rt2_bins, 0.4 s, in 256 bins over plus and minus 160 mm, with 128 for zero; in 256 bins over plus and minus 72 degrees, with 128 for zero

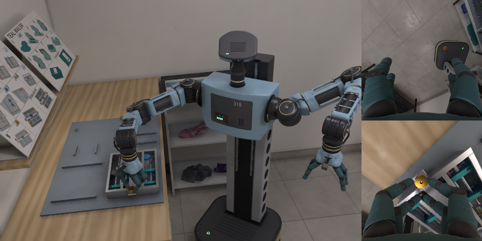R 576 -195 69, 0 0 -100, -7 -100 0, 28, tips 19 -24 130, 19 20 131, -19 10 129, -19 -9 128. L 252 441 110, 0 0 -100, 0 -100 0, 112, tips 19 66 131, 19 -66 131, -19 -66 131, -19 66 131. Base. Camera 1334 570 980, -71 -49 -51, -53 84 -6

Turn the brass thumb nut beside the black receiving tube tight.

0 134 119 129 129 128 213 189 128 129 128 128 130 128 128 137 130 128 118 130 128 128 128 128 128 128 0 128 128 128 128 128 128 128 128 128 128 128 128 128 128 128
